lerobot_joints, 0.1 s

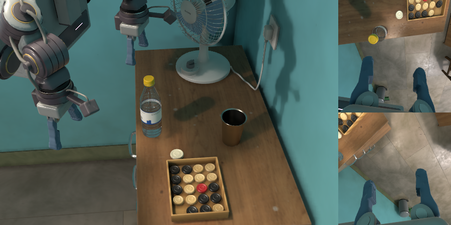R joints 170 -17 -45 130 -31 -50 -19, 266 -331 341, 0 0 -100, 0 -100 0, 72. L joints 145 -8 71 89 61 -54 11, 309 -44 356, 0 0 -100, 0 -100 0, 72. Torso joints 615. Base. Camera 649 -805 896, -24 70 -67, 95 31 -2
{"right_j1.pos": 169.6, "right_j2.pos": -16.9, "right_j3.pos": -44.6, "right_j4.pos": 130.0, "right_j5.pos": -31.2, "right_j6.pos": -50.0, "right_j7.pos": -18.9, "right_grip.pos": 100, "left_j1.pos": 144.5, "left_j2.pos": -7.6, "left_j3.pos": 70.7, "left_j4.pos": 89.0, "left_j5.pos": 61.4, "left_j6.pos": -54.3, "left_j7.pos": 11.5, "left_grip.pos": 100, "t1.pos": 614.8, "forward.pos": 0.0, "left.pos": 0.0, "turn_left.pos": 0.0}

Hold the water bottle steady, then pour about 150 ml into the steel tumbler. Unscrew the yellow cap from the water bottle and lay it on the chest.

{"right_j1.pos": 169.5, "right_j2.pos": -16.3, "right_j3.pos": -43.9, "right_j4.pos": 130.4, "right_j5.pos": -31.8, "right_j6.pos": -48.3, "right_j7.pos": -19.1, "right_grip.pos": 100, "left_j1.pos": 144.7, "left_j2.pos": -7.2, "left_j3.pos": 70.2, "left_j4.pos": 89.7, "left_j5.pos": 60.5, "left_j6.pos": -54.2, "left_j7.pos": 9.0, "left_grip.pos": 100, "t1.pos": 614.7, "forward.pos": 0.3, "left.pos": -0.2, "turn_left.pos": 0.0}
